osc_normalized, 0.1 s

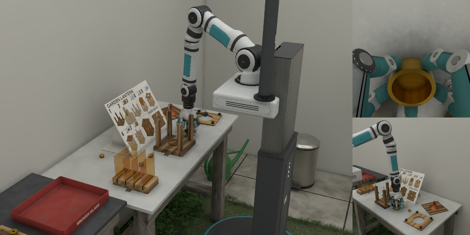R 436 -122 24, 0 0 -100, 67 74 0, 50, tips 0 -33 147, 32 -10 147, 20 27 147, -20 27 147, -31 -10 146. Base. Camera -481 1839 1073, 41 -82 -41, -89 -45 -1

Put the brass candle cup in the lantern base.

[0.001, -0.001, 0.059, 0.000, 0.000, 0.000, 0.55, 0.000, 0.000, 0.000, 0.000, 0.000, 0.000, 0.000, 0.000, 0.000, 0.000, 0.000, 0.000, 0.000, 0.000, 0.000, 0.000, 0.000, 0.000]
